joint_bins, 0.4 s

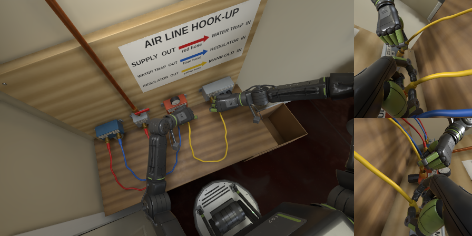R joints 118 46 -147 101 48 9 8, 559 -186 128, 60 6 -80, 12 98 16, 3, tips 18 35 106, 20 59 107, 6 45 62, -10 43 56, -22 42 51. L joints 55 10 -39 74 70 -72 -64, 578 -30 126, 34 -20 -92, 11 98 -17, 1, tips 15 -36 105, 26 -58 107, 6 -46 62, -11 -43 56, -22 -42 51. Torso joints 452. Base. Camera 287 105 854, 40 -12 -91, -49 -86 -11

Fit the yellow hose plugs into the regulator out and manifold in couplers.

128 128 128 128 128 128 128 0 128 128 128 128 128 128 128 128 128 128 128 128 128 128 128 129 127 128 125 129 128 126 0 128 128 128 128 127 129 128 128 128 128 128 128 128 128 128 128 128 128 128
